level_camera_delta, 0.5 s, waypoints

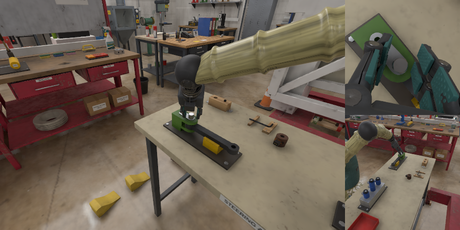R 75 331 540, 11 84 52, 98 0 -21, 40. Camera 1323, 0 54 84, 100 0 0

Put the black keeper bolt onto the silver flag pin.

R538464535487479497490
